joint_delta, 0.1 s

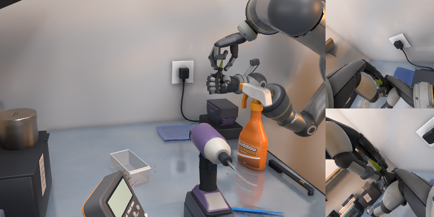R joints 56 -10 -47 109 -164 37 -95, 581 273 203, -9 100 3, 99 9 8, 15, tips 13 4 104, 17 32 58, 5 30 57, -7 27 54, -18 27 52. L joints -8 118 65 141 73 -86 88, 578 212 243, 12 7 -99, -97 -22 -13, 16, tips 10 -26 102, 16 -57 107, 4 -52 104, -8 -34 53, -18 -33 48. Torso joints 118. Camera 229 1131 413, 50 -81 -30, -85 -52 0

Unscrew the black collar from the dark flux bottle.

R500500500500500501500502t500500500i500502496m500502495r500503496l501501499 L508432495491525607270498t500499500i500500500m500501500r500500500l500500500
